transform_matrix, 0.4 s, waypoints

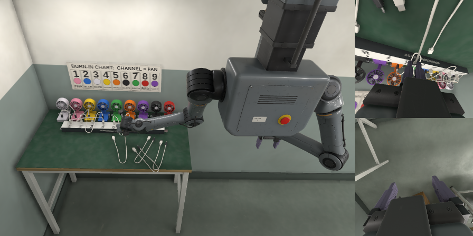R 219 -234 126, 0 0 -100, 0 -100 0, 94. L 386 607 87, 59 21 -78, -26 96 6, 11. Base. Camera -762 420 1133, 77 -9 -63, -7 -100 7
right matrix: 1.000 0.000 0.001 0.219 0.000 -1.000 0.001 -0.234 0.001 -0.001 -1.000 0.126; gripper: 0.094
left matrix: -0.762 -0.260 0.593 0.386 -0.165 0.964 0.210 0.607 -0.626 0.062 -0.777 0.087; gripper: 0.011
base: 0.000 0.000 0.000

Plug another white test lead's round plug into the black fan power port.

right matrix: 1.000 0.000 0.001 0.219 0.000 -1.000 0.001 -0.235 0.001 -0.001 -1.000 0.126
left matrix: -0.894 0.131 0.429 0.416 0.139 0.990 -0.012 0.558 -0.427 0.049 -0.903 0.103; gripper: 0.000
